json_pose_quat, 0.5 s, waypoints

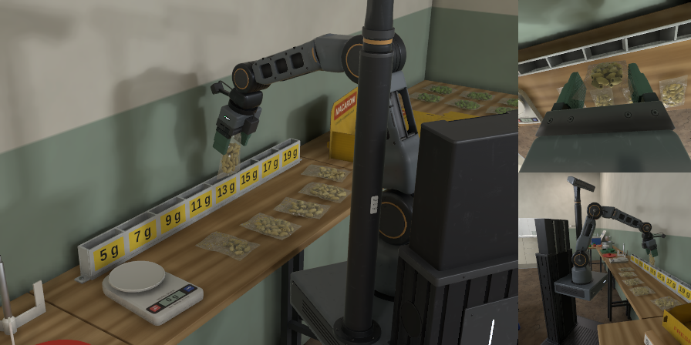R 501 214 174, 30 18 -94, 50 -87 0, 68. Base. Camera -973 732 758, 85 -34 -39, -37 -93 0
{"arm": {"position": [0.501, 0.214, 0.174], "rotation": [0.048, -0.950, -0.254, -0.172], "gripper": 0.068}, "base": [0.000, 0.000, 0.000]}

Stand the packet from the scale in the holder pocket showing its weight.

{"arm": {"position": [0.514, 0.219, 0.174], "rotation": [0.050, -0.943, -0.278, -0.174]}}
